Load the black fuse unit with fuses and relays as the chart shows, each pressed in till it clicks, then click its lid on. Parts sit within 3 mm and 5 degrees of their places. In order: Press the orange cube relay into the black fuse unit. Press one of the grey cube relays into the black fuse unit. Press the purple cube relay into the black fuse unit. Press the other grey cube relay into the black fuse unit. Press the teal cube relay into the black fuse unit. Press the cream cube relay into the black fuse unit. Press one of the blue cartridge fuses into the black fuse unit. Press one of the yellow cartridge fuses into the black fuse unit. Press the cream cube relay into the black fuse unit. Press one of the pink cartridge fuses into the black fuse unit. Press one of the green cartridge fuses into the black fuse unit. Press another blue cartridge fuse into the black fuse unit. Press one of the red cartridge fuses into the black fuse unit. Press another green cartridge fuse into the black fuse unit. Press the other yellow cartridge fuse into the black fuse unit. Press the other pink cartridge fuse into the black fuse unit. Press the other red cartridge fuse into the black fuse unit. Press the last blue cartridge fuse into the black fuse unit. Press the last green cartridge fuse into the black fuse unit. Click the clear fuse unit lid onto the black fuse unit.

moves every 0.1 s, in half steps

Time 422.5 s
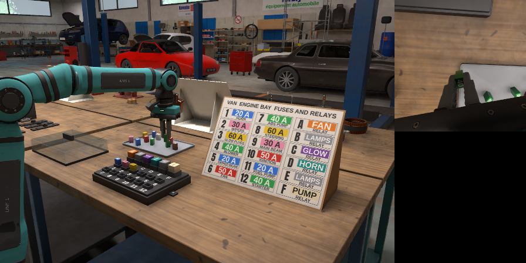C516 R468595557500600500405500531013

R458472330498400499500
R458488326498396499500
R456496325497394501500
R455504324497394501500
R455512327497396501500
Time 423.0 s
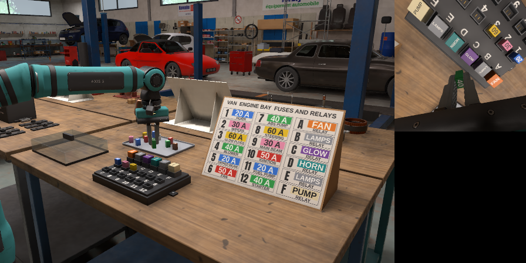C516 R460592524501600501407501462013

R461526343498406499500
R467538367498422499500
R478544410498448499500
R486544449497470501500
R493530477
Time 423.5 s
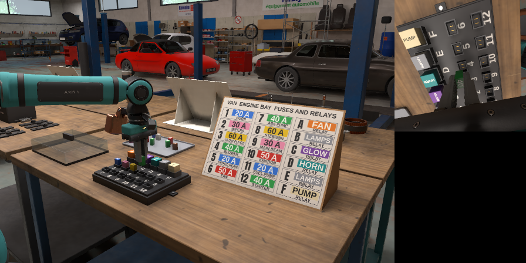C516 R454598500501600501437501423013

R497518492
hold
hold
hold
hold
R498504499501500498500
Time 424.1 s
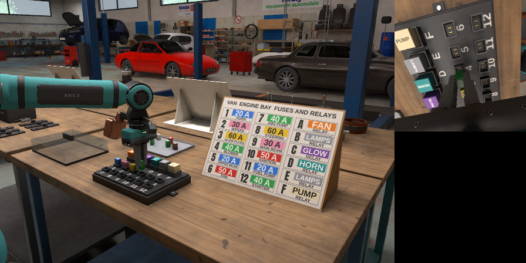C516 R454601499500600500438500421013

R499512497
R499518497
R499524497
R498528499
R498528499
